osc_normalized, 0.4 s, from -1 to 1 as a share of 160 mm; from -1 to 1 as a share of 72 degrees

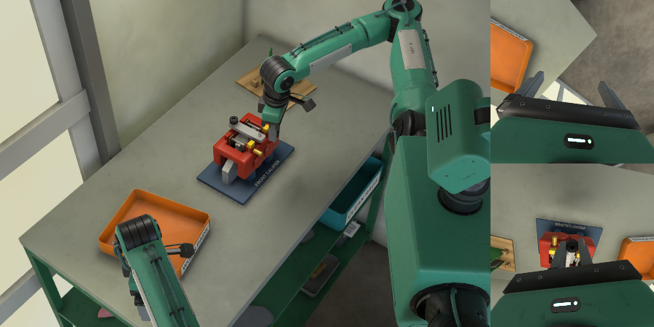R 398 -458 203, 1 -2 -100, 24 97 -2, 23. L 654 45 201, 0 0 -100, 0 100 0, 110. Base. Camera 402 741 1415, 4 -67 -74, -100 -6 0

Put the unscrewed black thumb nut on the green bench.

[-0.134, 0.110, -0.435, 0.000, 0.000, -0.225, 1.00, 0.000, 0.000, 0.000, 0.000, 0.000, 0.000, -1.00, 0.000, 0.000, 0.000]
